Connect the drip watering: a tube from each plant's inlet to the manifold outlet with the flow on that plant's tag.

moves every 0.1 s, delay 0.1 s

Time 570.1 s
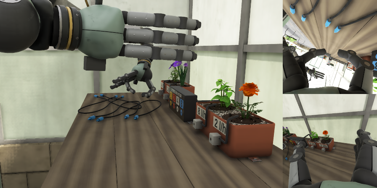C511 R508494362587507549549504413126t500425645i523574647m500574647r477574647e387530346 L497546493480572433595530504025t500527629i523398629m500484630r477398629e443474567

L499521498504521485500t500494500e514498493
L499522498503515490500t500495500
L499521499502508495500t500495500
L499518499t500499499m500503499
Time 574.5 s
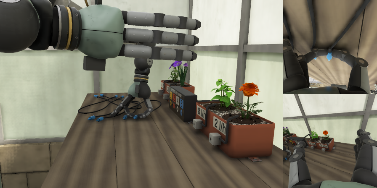C511 R508494362587507549549504413126t500425645i523574647m500574647r477574647e387530346 L496569488487596475597507476006t500512627i523402633m500489630r477411640e457478556

Li500493494r500489492
Li500490490r500488490
Li500488487r500487489
Li500494494
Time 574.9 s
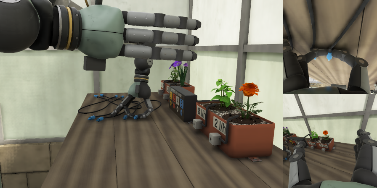C511 R508494362587507549549504413126t500425645i523574647m500574647r477574647e387530346 L496569488487596475597506476006t500512627i523398630m500489630r477404635e457478556

Li500499500
Li500503503
hold
hold
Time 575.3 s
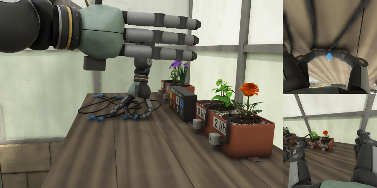C511 R508494362587507549549504413126t500425645i523574647m500574647r477574647e387530346 L496569488488596474597506476006t500512627i523396628m500489630r477400631e457478557

hold
hold
L500494499500498500500
L501488499500494500500
L504485499500486501500
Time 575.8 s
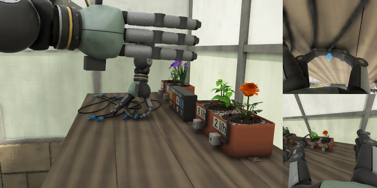C511 R508494362587507549549504413126t500425645i523574647m500574647r477574647e387530346 L497566487489596474598506480006t500512627i523397629m500489630r477400631e456477557

L507486498501479501500
L510489497501475501500
L511492496500474502500
L512494496500472502500
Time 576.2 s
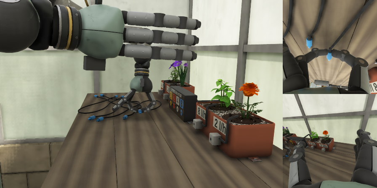C511 R508494362587507549549504413126t500425645i523574647m500574647r477574647e387530346 L500562486495596473599507510006t500512627i523397629m500489630r477400631e455477558

L513496496500472502500
L512498496500473502500
L512498496500473501500e502501498
L511499496500473501500e502501498
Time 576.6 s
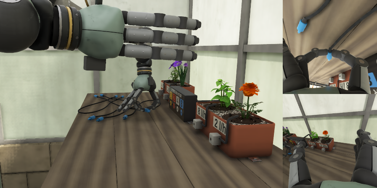C511 R508494362587507549549504413126t500425645i523574647m500574647r477574647e387530346 L506561485504596473586511549006t500512627i523397629m500489630r477400631e455478558

L511499497499472501500e502503497
L512500497499472501500
L512500497499472502500
L512501497499473502500
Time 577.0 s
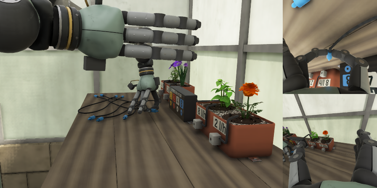C511 R508494362587507549549504413126t500425645i523574647m500574647r477574647e387530346 L512561483513596475558513580006t500512627i523397629m500489630r477400631e456479557

L513501497499473501500
L513501497499472501500
L513502497498473501500
L514503497498474500500
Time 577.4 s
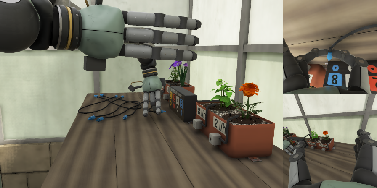C511 R508494362587507549549504413126t500425645i523574647m500574647r477574647e387530346 L518562482519596481521515597006t500512627i523397629m500489630r477399631e458482554

L515504498499476500500
L514505498499482500500
L511505499500490500500
L506503500500496500500
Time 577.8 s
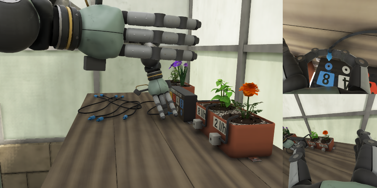C511 R508494362587507549549504413126t500425645i523574647m500574647r477574647e387530346 L525565481524596486489517598006t500512627i523397629m500489630r477399631e462485548

hold
hold
hold
L504497501500500501500
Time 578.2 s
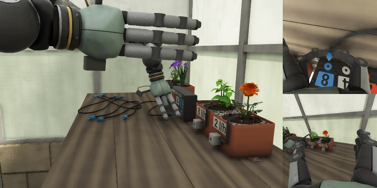C511 R508494362587507549549504413126t500425645i523574647m500574647r477574647e387530346 L526565481524596486488517598006t500512627i523397629m500489630r477399631e462485548

L509494502499500503500
L510494501499501503500
L509496501500501503500
L508498501
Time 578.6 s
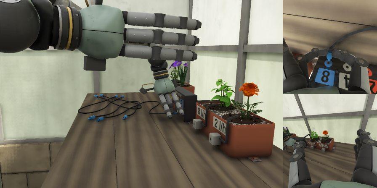C511 R508494362587507549549504413126t500425645i523574647m500574647r477574647e387530346 L529563481521597485489517598006t500512627i523397629m500489630r477399631e465484546

L508498502
L506499502
L505498501
L504499501
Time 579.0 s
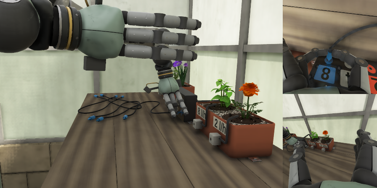C511 R508494362587507549549504413126t500425645i523574647m500574647r477574647e387530346 L533563482519597485488517598006t500512627i523397629m500489630r477399631e467483544

L504498501
L507498501
L509498502
L510497503
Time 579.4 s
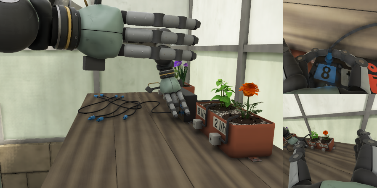C511 R508494362587507549549504413126t500425645i523574647m500574647r477574647e387530346 L534563482519597485489517598006t500512627i523397629m500489630r477399631e468483543

L511496503
L513496503
L514496504
L512496503
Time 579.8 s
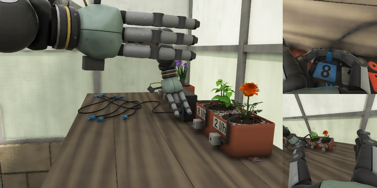C511 R507494362587507550549504413126t500425645i523574647m500574647r477574647e387530346 L536563482518597485489517598006t500512627i523397629m500489630r477399631e469483542

Lm500529478r500494494
hold
Lr500495495
L510496503
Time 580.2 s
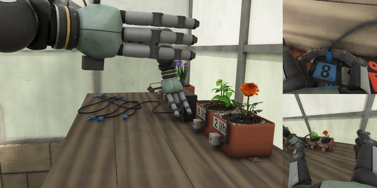C511 R507494362587507550549504413126t500425645i523574647m500574647r477574647e387530346 L536563483519597485490517598006t500512627i523397629m500488630r477396628e469483542

L505497502
L500499500m500525483
L498499500
L496499500
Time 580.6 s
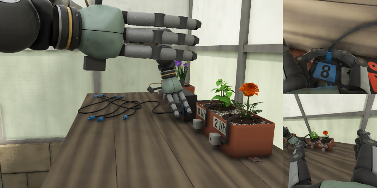C511 R508494362587507549549504413126t500425645i523574647m500574647r477574647e387530346 L536563483520597485489517598006t500511627i523397629m500487630r477396628e468483543

hold
hold
L498499500t500484488m500521488
L499499500t500494496m500508497r500499499
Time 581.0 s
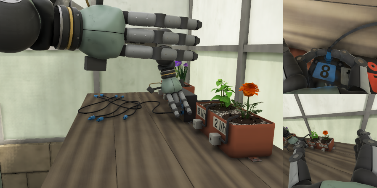C511 R508494362587507549549504413126t500425645i523574647m500574647r477574647e387530346 L536563483520597485488517598006t500511628i523397629m500487631r477396628e468483543

Lt500501500m500501500r500499500e502496500
L498498500m500501500
L497498500t500501500m500501500
L496497500t500501499m500500499r500501502
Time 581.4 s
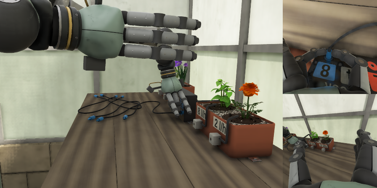C511 R508494362587507549549504413126t500425645i523574647m500574647r477574647e387530346 L535563483520597485488517598010t500513628i523397629m500485632r477396627e468482544

L492491499t500503500m500498499
L488485498500501499500t500504500e498491507
L484484498500507498500r500501500e496485512
L480486500500514497500t500502501m500500499r500499499e491487516
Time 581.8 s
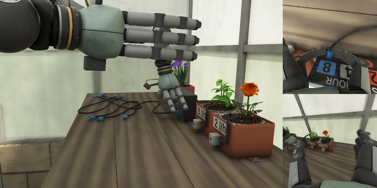C511 R508494362587507550549504413126t500425645i523574647m500574647r477574647e387530346 L532558482520597485490517598014t500515628i523397629m500484631r477398630e468480545

L475487501500522495500m500501500
L472488502500528493500t500501501
L471491503499531492500r500498498
L472493503498532492500
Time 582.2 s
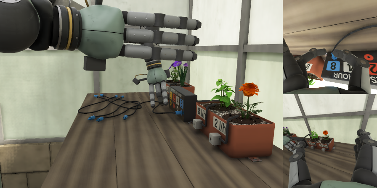C511 R508494362587507550549504413126t500425645i523574647m500574647r477574647e387530346 L521553483522595478527516595015t500517629i523397629m500484631r477398630e461476554

L473495504497532492500
L475496505496532493500
L474498505495532493500
L475499505495532493500
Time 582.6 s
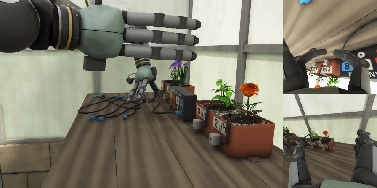C511 R508494362587507550549504413126t500425645i523574647m500574647r477574647e387530346 L508551485517590461574514566015t500517629i523397629m500485631r477399631e445473566

L475500506494532494500
L475501506493532496500
L474504507493532497500
L473507507493532497500
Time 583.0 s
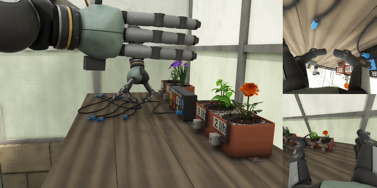C511 R508494362587507550549504413126t500425645i523574647m500574647r477574647e387530346 L499552487504586449595513529015t500517629i523397629m500485631r477399631e440471569

L473511507492530498500
L476514507493526499500
L482514505496518499500
L488513503498511500500
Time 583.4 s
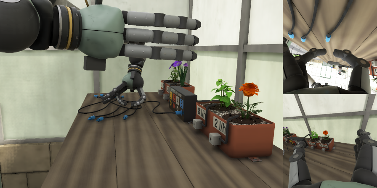C511 R508494362587507549549504413126t500425645i523574647m500574647r477574647e387530346 L488557490483580442599511487015t500517629i523397629m500485631r477399631e440472569

L493508501
L497502500500501500500
hold
hold
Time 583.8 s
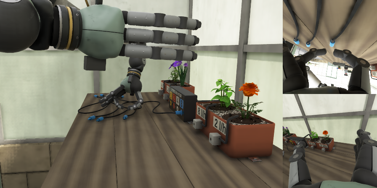C511 R508494362587507549549504413126t500425645i523574647m500574647r477574647e387530346 L485560491479579443597511480015t500517629i523397629m500485631r477399631e441473568

L500502496506500498500
L500506493512501496500
L499507493516502494500
L499508494517502494500
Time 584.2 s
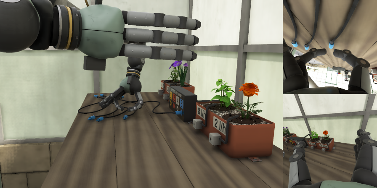C511 R508494362587507549549504413126t500425645i523574647m500574647r477574647e387530346 L485562489482586452598509481015t500517629i523397629m500485631r477399631e442474567

L499509496516501494500
L499510497514501495500
L499511498509501497500
L499511498
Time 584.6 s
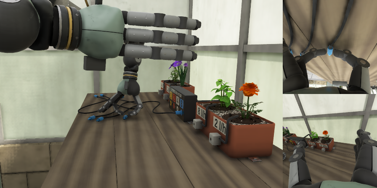C511 R508494362587507549549504413126t500425645i523574647m500574647r477574647e387530346 L486566488489596473598506480015t500517629i523397629m500485631r477399631e449476563

L498507499
hold
hold
hold
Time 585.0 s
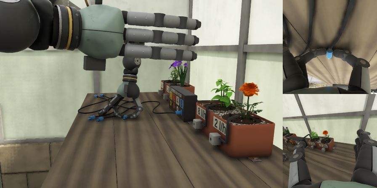C511 R508494362587507549549504413126t500425645i523574647m500574647r477574647e387530346 L486569488489596474598505480015t500517628i523397629m500485631r477399631e450477562

L498501501t500499501m500502500r500498498
L497501501t500496501m500505500
Lm500505500
Lt500499501m500502500
Lt500492495i500502502m500515490r500499499
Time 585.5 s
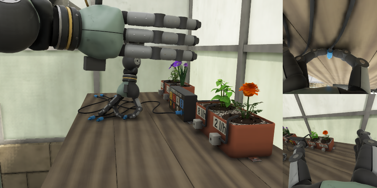C511 R508494362587507549549504413126t500425645i523574647m500574647r477574647e387530346 L485568488490596474598505480010t500515628i523397629m500487631r477400632e450477562

Lt500483488i500505504m500528477r500502501
Lt500477482i500506505m500534466r500505504
Li500506505m500533469r500506504
Lt500477483i500506505m500534469r500504503
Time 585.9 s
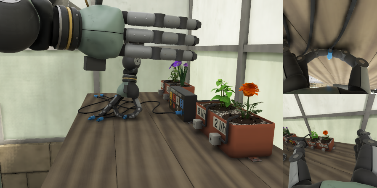C511 R508494362587507549549504413126t500425645i523574647m500574647r477574647e387530346 L485569488489596474598506480006t500513627i523399631m500489629r477405635e450477562

Li500506505r500503502
Li500496497r500491493
Li500494494
Li500492492
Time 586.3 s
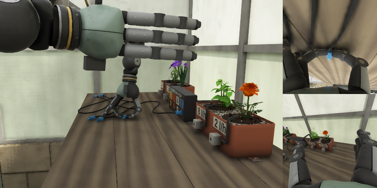C511 R508494362587507549549504413126t500425645i523574647m500574647r477574647e387530346 L485569488489596474598506480006t500513627i523399630m500489630r477409638e450477562

Li500496496r500490492
Li500501501r500492493
Li500503503
Li500503503r500496496
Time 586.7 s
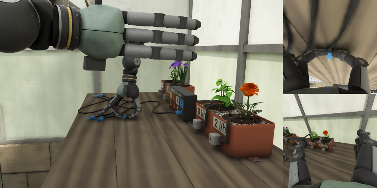C511 R508494362587507550549504413126t500425645i523574647m500574647r477574647e387530346 L485569488489596474598506480006t500513627i523395626m500489630r477400632e450477562

hold
hold
hold
L500491499
L502482497500498500500
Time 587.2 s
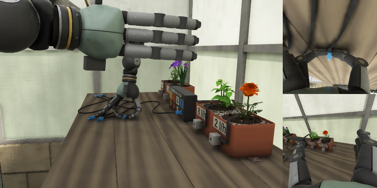C511 R508494362587507549549504413126t500425645i523574647m500574647r477574647e387530346 L485569488489596474598506480006t500513627i523397629m500489630r477400632e450477562

L506478493500492500500
L509478489500486501500
L515480482500480500500
L518485479501475500500e515499490
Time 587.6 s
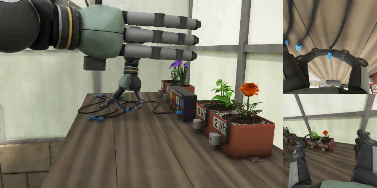C511 R508494362587507549549504413126t500425645i523574647m500574647r477574647e387530346 L490559483494596473600506499006t500513627i523397629m500489630r477400632e452475561

L519490477501473501500e517501488
L519493478501474501500e517503487
L518496478500474500500
L517498479500473500500e518501485
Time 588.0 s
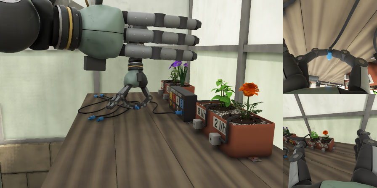C511 R508494362587507549549504413126t500425645i523574647m500574647r477574647e387530346 L497556474503596473594507534006t500513627i523397629m500489630r477400632e458475557

L516499480500473501500e520498483
L517499481500473501500e520499481
L517500480500473501500
L517500480500474500500e521500477
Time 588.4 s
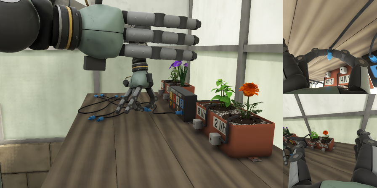C511 R508494362587507549549504413126t500425645i523574647m500574647r477574647e387530346 L505556466512597477573508568006t500513627i523397629m500489630r477400632e466476550

L517501480500474500500e523494475
L517501481500473501500e524491472
L518502480500473501500e523492471
L519503480500474500500e521496468
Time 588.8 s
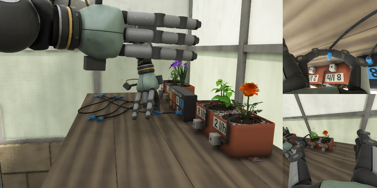C511 R508494362587507549549504413126t500425645i523574647m500574647r477574647e387530346 L514557456519597484536508593006t500513627i523397629m500489630r477400632e478473536

L520504479500473501500e521495466
L522506479500474501500e520495463
L523507481500477500500e515501465
L522509485499481500500e510506469
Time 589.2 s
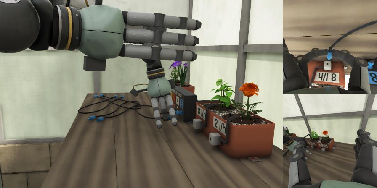C511 R508494362587507549549504413126t500425645i523574647m500574647r477574647e387530346 L524559447522597493499508600006t500513627i523397629m500489630r477400632e486472520

L519510491499488500500
L514510496500495500500
L507506499
L502501500
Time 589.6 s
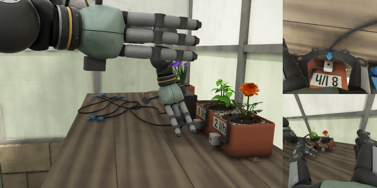C511 R508494362587507549549504413126t500425645i523574647m500574647r477574647e387530346 L531564444522597495487508599006t500513627i523397629m500489630r477400632e487474513

L499499501500500499500
L499499501
hold
hold
hold
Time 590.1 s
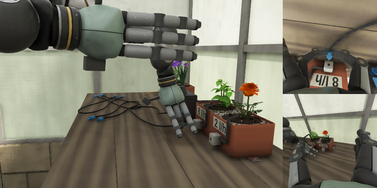C511 R508494362587507549549504413126t500425645i523574647m500574647r477574647e387530346 L531564444523597495487508599006t500513627i523397629m500489630r477400632e487474513

hold
L498499501
hold
L499499501
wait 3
L504498502499500501500
